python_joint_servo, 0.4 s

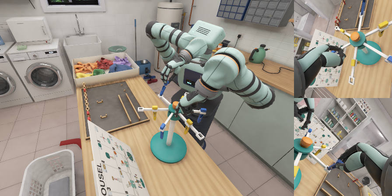R joints 146 41 -89 103 124 -123 150, 478 -6 332, 34 -11 -93, 87 -34 36, 7, tips 13 29 104, 17 48 106, 3 49 105. L joints 111 47 -50 55 145 -134 28, 584 173 306, -16 27 -95, -49 82 31, 0, tips 28 -65 79, 24 -92 102, 4 -34 54. Torso joints 198. Base. Camera 954 281 647, -61 -52 -60, -66 75 2
right.servo_j([2.551, 0.715, -1.560, 1.794, 2.159, -2.141, 2.614])
right.gripper.move(0.007)
right.move_thumb(0.013, 0.029, 0.104)
right.move_index(0.017, 0.048, 0.106)
right.move_middle(0.003, 0.049, 0.105)
left.servo_j([1.931, 0.820, -0.879, 0.954, 2.530, -2.336, 0.493])
left.gripper.move(0.000)
left.move_thumb(0.028, -0.065, 0.079)
left.move_index(0.024, -0.092, 0.102)
left.move_middle(0.004, -0.034, 0.054)
torso.move(0.198)
base.move(0.000, 0.000, 0.000)

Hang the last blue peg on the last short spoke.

right.servo_j([2.443, 0.737, -1.474, 1.637, 2.272, -2.125, 2.452])
right.gripper.move(0.000)
right.move_thumb(0.014, 0.041, 0.101)
right.move_index(0.018, 0.039, 0.103)
right.move_middle(0.003, 0.046, 0.104)
left.servo_j([1.926, 0.819, -0.878, 0.955, 2.525, -2.333, 0.489])
left.move_thumb(0.028, -0.065, 0.080)
left.move_middle(0.004, -0.033, 0.055)
torso.move(0.200)
